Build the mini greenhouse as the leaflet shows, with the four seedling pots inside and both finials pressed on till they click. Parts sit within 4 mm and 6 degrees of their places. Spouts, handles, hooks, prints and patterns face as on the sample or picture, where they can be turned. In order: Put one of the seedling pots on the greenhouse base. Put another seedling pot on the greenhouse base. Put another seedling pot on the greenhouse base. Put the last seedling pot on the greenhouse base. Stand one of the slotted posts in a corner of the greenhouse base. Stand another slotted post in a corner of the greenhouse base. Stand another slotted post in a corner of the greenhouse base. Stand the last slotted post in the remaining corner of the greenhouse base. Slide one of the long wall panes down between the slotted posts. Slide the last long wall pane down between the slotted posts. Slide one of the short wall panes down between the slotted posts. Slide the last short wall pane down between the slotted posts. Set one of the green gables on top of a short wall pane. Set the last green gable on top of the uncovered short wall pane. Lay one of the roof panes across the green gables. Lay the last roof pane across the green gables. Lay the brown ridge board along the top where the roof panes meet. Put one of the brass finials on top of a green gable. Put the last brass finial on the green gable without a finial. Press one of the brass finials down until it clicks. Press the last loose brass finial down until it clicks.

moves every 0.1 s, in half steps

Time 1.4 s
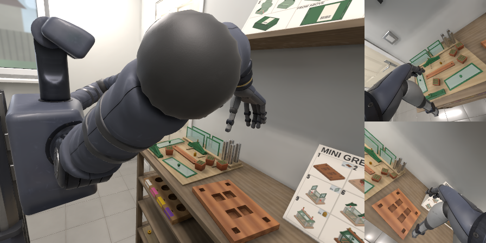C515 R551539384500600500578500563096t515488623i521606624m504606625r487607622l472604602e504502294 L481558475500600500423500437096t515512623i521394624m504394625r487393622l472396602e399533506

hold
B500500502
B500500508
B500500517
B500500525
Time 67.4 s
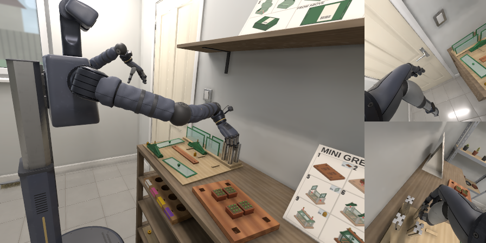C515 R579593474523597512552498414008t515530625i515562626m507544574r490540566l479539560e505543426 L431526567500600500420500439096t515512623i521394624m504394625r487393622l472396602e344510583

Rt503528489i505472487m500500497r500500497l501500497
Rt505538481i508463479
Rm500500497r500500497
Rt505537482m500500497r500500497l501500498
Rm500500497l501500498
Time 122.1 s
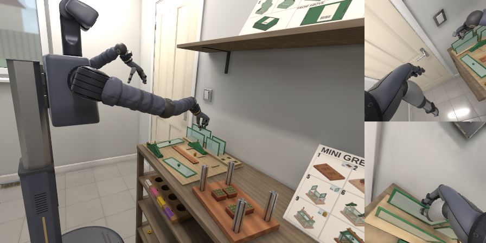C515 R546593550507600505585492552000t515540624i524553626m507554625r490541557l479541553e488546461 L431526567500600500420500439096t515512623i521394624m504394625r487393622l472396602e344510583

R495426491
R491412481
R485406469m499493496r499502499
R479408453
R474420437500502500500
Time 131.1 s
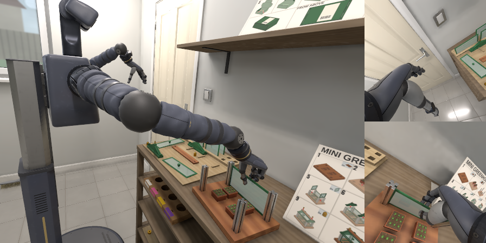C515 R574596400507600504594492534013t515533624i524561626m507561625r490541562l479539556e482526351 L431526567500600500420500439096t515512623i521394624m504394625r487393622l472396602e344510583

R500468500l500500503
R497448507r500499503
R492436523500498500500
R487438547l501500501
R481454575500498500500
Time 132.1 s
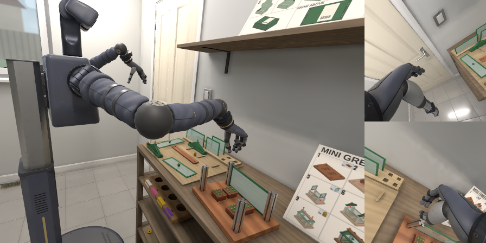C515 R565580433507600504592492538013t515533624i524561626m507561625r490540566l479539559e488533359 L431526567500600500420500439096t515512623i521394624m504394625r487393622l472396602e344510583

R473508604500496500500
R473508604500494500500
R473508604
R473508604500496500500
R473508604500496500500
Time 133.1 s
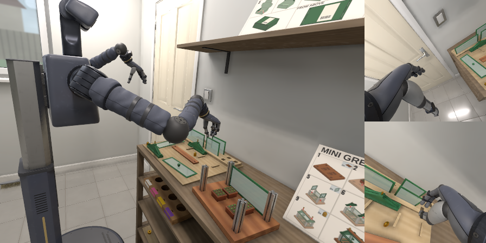C515 R549584494507600504589492546013t515533624i524561626m507561625r490540566l479539559e502552401 L431526567500600500420500439096t515512623i521394624m504394625r487393622l472396602e344510583

R473506604500496500500
R473506604500496500500
R473508604500496500500
R473508602500494500500
R473506602
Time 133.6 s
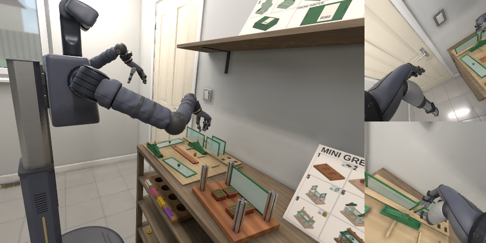C515 R543586519506600503587493549013t515533624i524561626m507561625r490540566l479539559e500554427 L431526567500600500420500439096t515512623i521394624m504394625r487393622l472396602e344510583

R472508599501496498500e480488592
R473510598501496498500e475484588
R479514580501496498500
R485520552
R493516525
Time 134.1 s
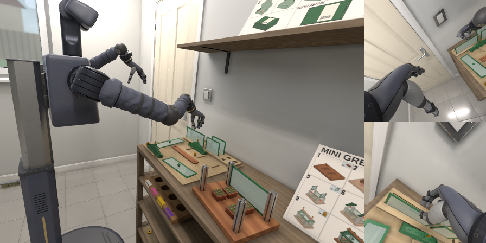C515 R536590543507600503585492552013t515533624i524561626m507561625r490540566l479539559e494551449 L431526567500600500420500439096t515512623i521394624m504394625r487393622l472396602e344510583

R499508508
hold
hold
hold
R497514501
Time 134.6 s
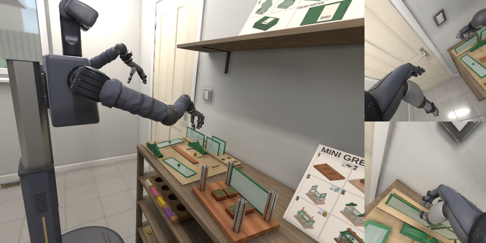C515 R536591544507600504585492552013t515533624i524561626m507561625r490540566l479539559e493551450 L431526567500600500420500439096t515512623i521394624m504394625r487393622l472396602e344510583

R496530500502498501500
R496538498
R499534497
R500520500
hold
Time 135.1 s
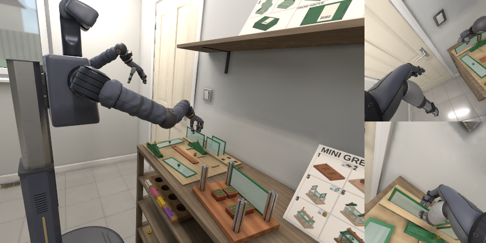C515 R536599544507600504585492553013t515533624i524561626m507561625r490540566l479539559e492555450 L431526567500600500420500439096t515512623i521394624m504394625r487393622l472396602e344510583

hold
hold
Rt500504500i500495499m500496500
Rt500505500i500494499
Ri499494500m500496500
Rt500504500i499496500m500495500
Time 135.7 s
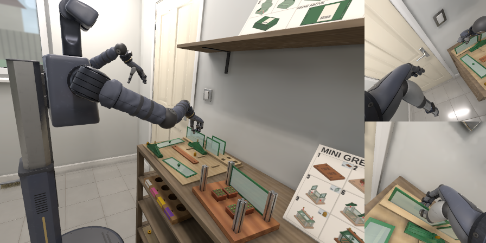C515 R536599544507600505584492553004t515537624i524555625m507557625r490540566l479539559e491555450 L431526567500600500420500439096t515512623i521394624m504394625r487393622l472396602e344510583

Rt500504500i500496500
Rt500504500i500495500m500495500
Rt500501500i500499500m499500500
Rt500507497i499497498m499498498r500500499l500500499
Rt501514494i498495497m499495497r500500497l500500497
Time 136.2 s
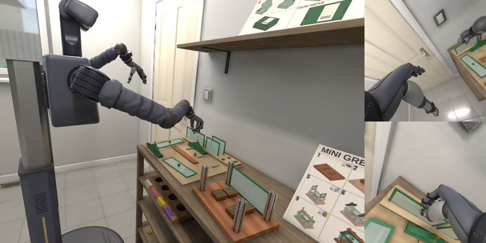C515 R536599544507600505584492553001t515538625i524553626m506554625r490540566l479539559e491555450 L431526567500600500420500439096t515512623i521394624m504394625r487393622l472396602e344510583

Rt502518492i498492496m500493496
Rt502516494r500500497
Rr500500497l501500498
Rr500500497l501501498
Rr500500497l501501498
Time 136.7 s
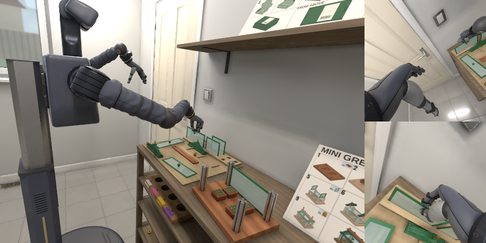C515 R536599544507600505585492553000t515540624i524553625m507554624r490540561l479540555e491555450 L431526567500600500420500439096t515512623i521394624m504394625r487393622l472396602e344510583

Rr500500497l500500498
R500496500
R500484500r500501497l500500498
R498466499
R497450497
R497436492r499501499l500501499
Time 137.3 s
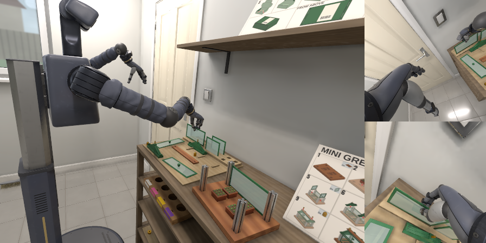C515 R535592544507600505585492553000t515540624i524553625m507554624r491541557l479540552e493553449 L431526567500600500420500439096t515512623i521394624m504394625r487393622l472396602e344510583

R488422477e524472480
R478418461
R465428442499502502500r500501499l500501499
R454446426
R450466416499502502500
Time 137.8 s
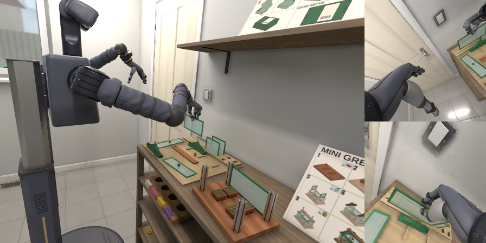C515 R528573531507600505585492552000t515540624i524553625m507554624r490542556l478542551e499549438 L431526567500600500420500439096t515512623i521394624m504394625r487393622l472396602e344510583

R449482409
R455490405499504502500e514510421
R463492402
R471492399497502501500
R479492396497502501500
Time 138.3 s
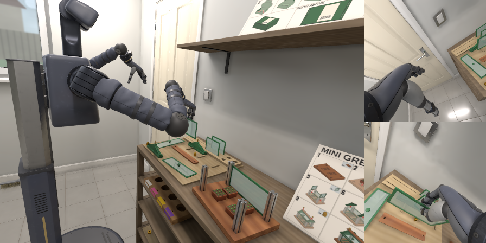C515 R517569508507600505586491550000t515540624i524553625m507554624r490542556l478542551e502552416 L431526567500600500420500439096t515512623i521394624m504394625r487393622l472396602e344510583

R489492394499504502500
R498492394
R504490394499502502500e488476391
R508490396500502500500e482464391
R514490397500504500500
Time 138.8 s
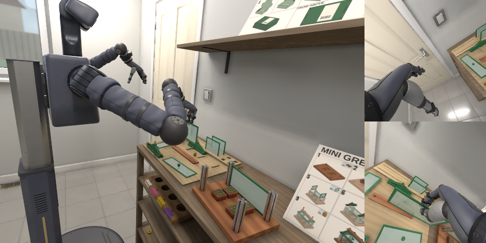C515 R517566477507600505587491548000t515540624i524553625m507554624r490542556l478542551e500548386 L431526567500600500420500439096t515512623i521394624m504394625r487393622l472396602e344510583

R519490396
R522490398497502501500
R524490399497504501500
R528490401500504500500
R529488401
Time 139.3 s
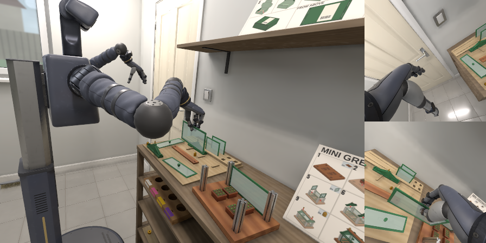C515 R523564448507600504589492545000t515540624i524553625m507554624r490542556l478542551e486529356 L431526567500600500420500439096t515512623i521394624m504394625r487393622l472396602e344510583

R532488400500502500500
R534488401500504500500
R536488402e421402462
R536488402500504500500
R537490400
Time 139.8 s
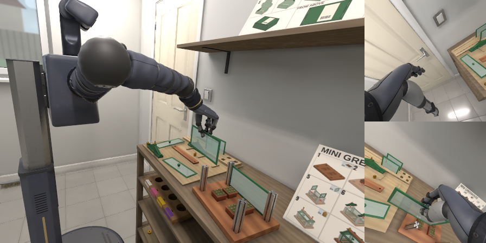C515 R532561421507600504590492543000t515540624i524553625m507554624r490542556l478542551e464500342 L431526567500600500420500439096t515512623i521394624m504394625r487393622l472396602e344510583

R537492400500502500500
R536490402500502500500
R535492404500504500500
R532504411
R526516424498502499500
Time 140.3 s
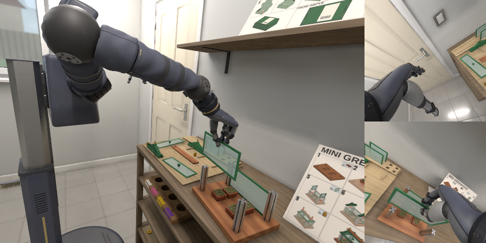C515 R541559397507600504591492540000t515540624i524553625m507554624r490542556l478542551e453491339 L431526567500600500420500439096t515512623i521394624m504394625r487393622l472396602e344510583

R518528451
R508530477
R502520495
R500506500
hold
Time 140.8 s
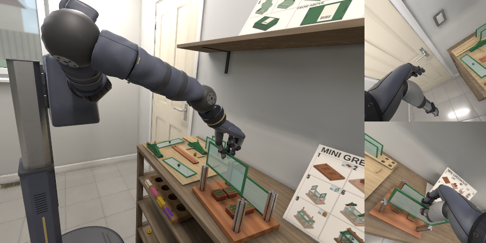C515 R544565388507600503591492540000t515540624i524553625m507554624r490542556l478542551e453493339 L431526567500600500420500439096t515512623i521394624m504394625r487393622l472396602e344510583

hold
R498506499501502498500
R497512501
hold
R499502502
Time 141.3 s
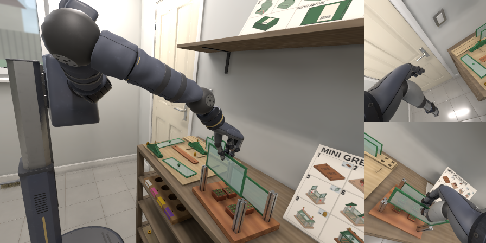C515 R544567388508600503592491539000t515540624i524553625m507554624r490542556l478542551e454492339 L431526567500600500420500439096t515512623i521394624m504394625r487393622l472396602e344510583

hold
hold
R499506497t503515494i498491496r500501500
R501510498500502500500
R501510498
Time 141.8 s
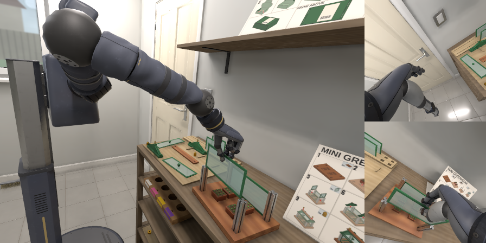C515 R544568388508600503592491538000t516540624i524553625m507554624r490543556l478542551e454492339 L431526567500600500420500439096t515512623i521394624m504394625r487393622l472396602e344510583

R500508500
hold
hold
hold
R500504500
R500508500
